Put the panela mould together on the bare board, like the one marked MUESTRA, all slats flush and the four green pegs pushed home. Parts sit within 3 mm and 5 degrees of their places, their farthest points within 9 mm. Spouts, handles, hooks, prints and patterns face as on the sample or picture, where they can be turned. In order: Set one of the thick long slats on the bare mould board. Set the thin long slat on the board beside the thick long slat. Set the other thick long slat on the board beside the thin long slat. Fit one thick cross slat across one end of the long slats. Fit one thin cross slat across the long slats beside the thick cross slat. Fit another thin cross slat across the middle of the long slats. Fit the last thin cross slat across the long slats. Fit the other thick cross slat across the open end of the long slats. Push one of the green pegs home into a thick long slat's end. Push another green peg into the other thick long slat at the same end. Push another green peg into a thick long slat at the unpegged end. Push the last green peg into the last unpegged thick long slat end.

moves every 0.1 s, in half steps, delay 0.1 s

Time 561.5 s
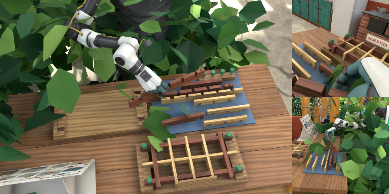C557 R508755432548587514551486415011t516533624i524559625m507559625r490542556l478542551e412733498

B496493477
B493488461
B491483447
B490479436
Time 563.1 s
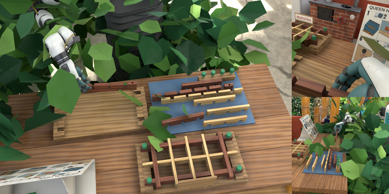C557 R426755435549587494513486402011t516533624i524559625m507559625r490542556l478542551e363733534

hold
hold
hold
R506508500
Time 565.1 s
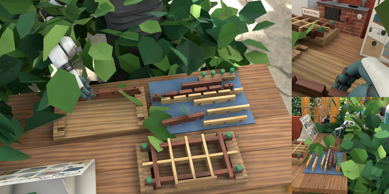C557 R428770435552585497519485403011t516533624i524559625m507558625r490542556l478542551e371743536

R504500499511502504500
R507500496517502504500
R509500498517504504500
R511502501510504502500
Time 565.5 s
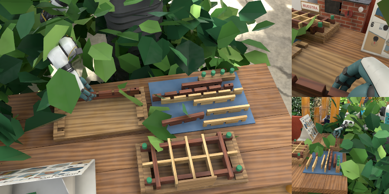C557 R428771435550586505518495402011t516533624i524559625m507558625r490542556l478542551e376745533

R515504506500504500500
R512506508492502494500
R504508507489502491500
R501506510
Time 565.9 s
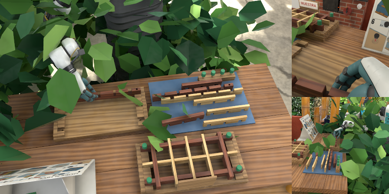C557 R430773435553585501516492402011t515533624i524559625m507559625r490542556l478542551e376747535

R503502510496502495500
R505498509
R505500509500504497500
R503500510502504499500
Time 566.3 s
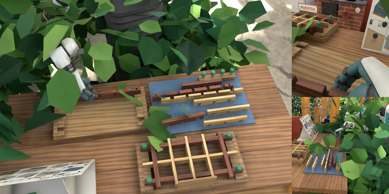C557 R429773437554584499514490401011t515533624i524559625m507559625r490542556l478542551e374746538

R504500507502504499500
R503500500510500499500
R503502495517498499500
R502504493514498498500
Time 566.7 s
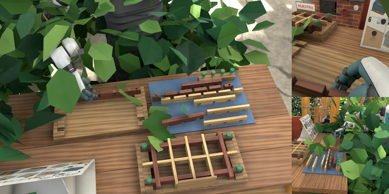C557 R429774437555584504513496401011t515533624i524559625m507559625r490542556l478542551e376747536

R502504496
R500504500
R500504500500498497500
hold
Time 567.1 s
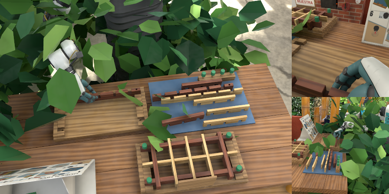C557 R429776436556583506514498401011t515533624i524559625m507559625r490542556l478542551e377747535

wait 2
R501500502t501509498i499495499m499496499
Rt499500500i500500501m500499500
Rt500498500i500502500m500502500
Rt500496500i500504500m500504500
Rt500496500i500504499m500505500
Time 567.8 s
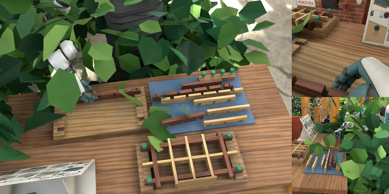C557 R429776436556582506514498401016t515530624i524561626m507561625r490542556l478542551e376747534

hold
Rt500500499
Rt500501500i500501500
R504490502
R504472502
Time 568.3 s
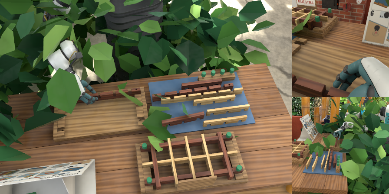C557 R429776436556583507514498401021t515528624i524564625m507564625r490542556l478542551e376747534

R503452500499502498500
R503436500i500502500m500501500r500498503l500500502
R506438498499508496500t500499500r500498506l500499503
R513450494499518490500m500501500r500499505l501497504
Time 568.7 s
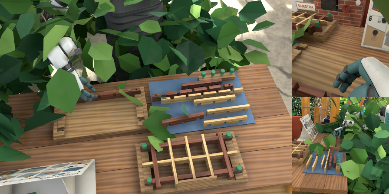C557 R429767436557582506513498401021t515529624i524565625m507565625r490541557l478542552e372742533

R519472489498526486500m500501500r500500503l501498505
R522488486499530483500r500500502l500500503
R526496484499532483500r500500502l500500503
R526498484499534483500r500500502
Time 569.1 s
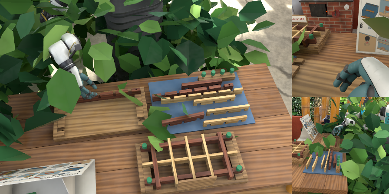C557 R433762433565576494495497400023t515528624i524566625m507566625r490541562l478540557e377748535

R526496484497534481500r500500502
R525496487496534483500r500500502l500500501
R525498487496532483500r500500502
R525498487499532483500
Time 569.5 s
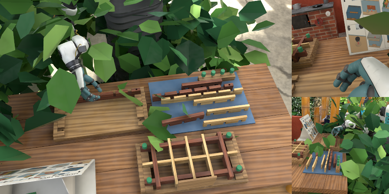C557 R438762429570568477472497404023t515528624i524566625m507566625r490541565l478539559e390757538

R522498486498528486500l501500501
R518498490498522488500
R513498494499514493500
R506496498499508496500
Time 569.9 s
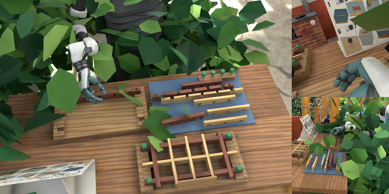C557 R442762426571561464455500411023t515528624i524566625m507566625r490541566l479539560e402762539

R503496500
hold
hold
B500500501
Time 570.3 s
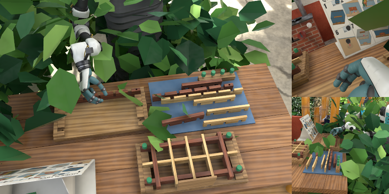C557 R442761425571560462453500412023t515528624i524566625m507566625r490541566l479539560e403763539

B502504507
B505510518
B509517532
B513523545
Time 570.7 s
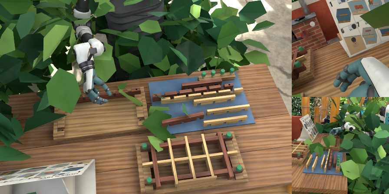C557 R453761424573559466458500409023t515528624i524566625m507566625r490541566l479539560e409763536

B515529557
B517534565
B518538572
B519539575
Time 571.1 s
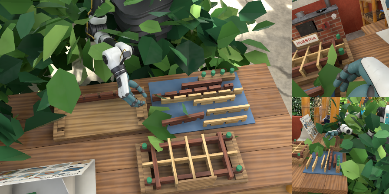C557 R499761422578560480475500403023t515528624i524566625m507566625r490541566l479539560e434763524

B520540577
B520540577
B518538572
B517534566
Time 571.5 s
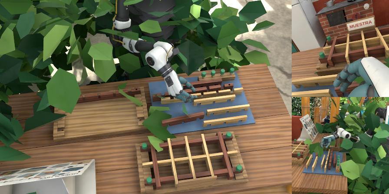C557 R552762431580560498497500400023t515528624i524566625m507566625r490541566l479539560e466763516

B515530558
B512524546
B509518534
B505510520
